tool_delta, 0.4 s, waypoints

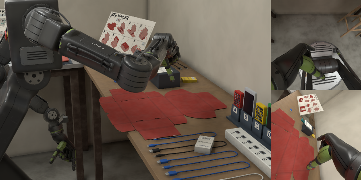R 137 494 1545, 32 91 28, -4 -28 96, 72, tips 15 -12 123, 15 105 124, 6 43 75, -10 40 67, -21 39 60. L -318 917 1537, -16 73 -66, -74 -54 -41, 71, tips 15 12 123, 15 -104 124, 6 -43 75, -10 -40 66, -21 -39 60. Base. Camera 1471, 0 35 94, 100 1 0

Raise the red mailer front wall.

R568464495532539495499t500500500i501500500m500500500r500500500l500500500 L499499491505492508501t500500500m500499500r500500501l500500500 B500500500
